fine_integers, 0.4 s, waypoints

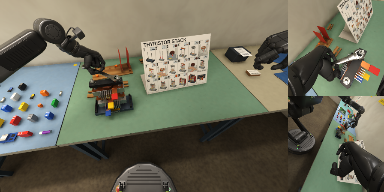R 407 -403 317, 0 0 -100, 0 100 0, 17, tips 17 25 107, 17 69 108, 6 44 75, -10 40 66, -21 39 59. L 521 209 204, -32 -21 -92, -90 38 23, 5, tips 18 -32 106, 18 -60 108, 7 -45 63, -10 -43 56, -22 -42 51. Base. Head 0 48. Camera 105 -1 562, 62 0 -79, 0 -100 0
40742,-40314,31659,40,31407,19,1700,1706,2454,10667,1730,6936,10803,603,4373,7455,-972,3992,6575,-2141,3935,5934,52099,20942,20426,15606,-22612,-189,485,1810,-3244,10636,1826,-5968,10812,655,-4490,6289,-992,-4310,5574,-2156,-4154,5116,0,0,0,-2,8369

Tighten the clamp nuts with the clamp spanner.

40717,-40300,31675,40,31401,5,1712,1760,2369,10636,1731,6929,10806,600,4367,7504,-983,4007,6520,-2121,3945,5937,51965,20408,20416,15628,-22605,-180,0,1914,-3460,10416,1881,-5433,10538,655,-4440,6353,-1003,-4334,5530,-2078,-4080,5208,-5,-1,0,18,8369
